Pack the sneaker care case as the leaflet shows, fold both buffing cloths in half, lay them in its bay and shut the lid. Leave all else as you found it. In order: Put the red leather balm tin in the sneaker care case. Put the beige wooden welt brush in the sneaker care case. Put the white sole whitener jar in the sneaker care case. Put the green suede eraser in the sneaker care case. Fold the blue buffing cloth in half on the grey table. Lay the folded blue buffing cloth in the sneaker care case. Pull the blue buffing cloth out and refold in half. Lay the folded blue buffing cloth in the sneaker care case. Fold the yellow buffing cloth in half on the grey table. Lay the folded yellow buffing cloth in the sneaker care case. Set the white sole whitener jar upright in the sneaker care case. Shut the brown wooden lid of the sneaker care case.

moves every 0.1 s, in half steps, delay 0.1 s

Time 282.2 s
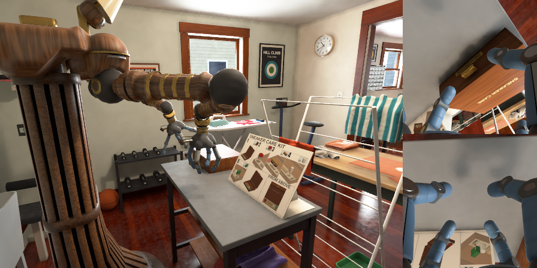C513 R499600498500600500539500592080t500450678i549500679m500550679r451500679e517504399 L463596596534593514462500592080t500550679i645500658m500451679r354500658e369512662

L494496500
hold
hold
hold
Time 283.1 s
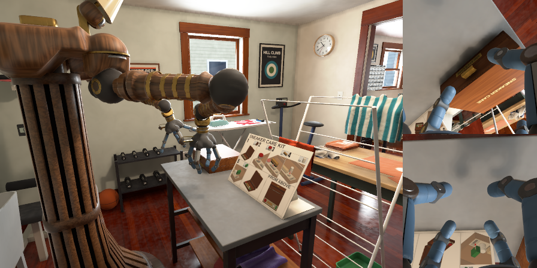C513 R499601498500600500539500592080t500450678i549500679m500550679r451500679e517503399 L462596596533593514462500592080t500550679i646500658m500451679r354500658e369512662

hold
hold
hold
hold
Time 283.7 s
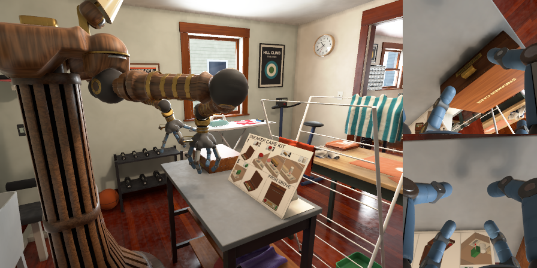C513 R499601498500600500539500592080t500450678i549500679m500550679r451500679e517503399 L462596596533593514462500592080t500550679i646500658m500451679r354500658e369512662

done
